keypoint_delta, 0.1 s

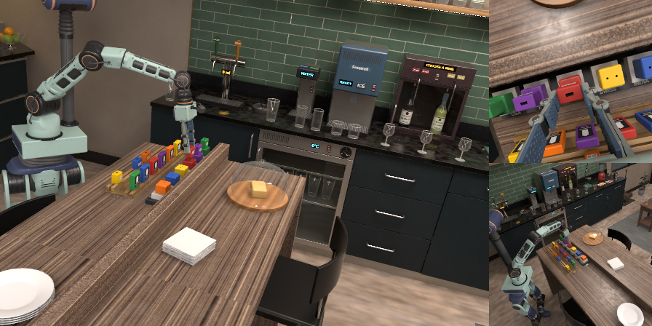R -147 704 1793, 18 98 -5, -28 0 -96, 39. Base. Camera 842, 5 39 92, 99 -12 0

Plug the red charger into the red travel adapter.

R500504500497500492502500509 B500500500
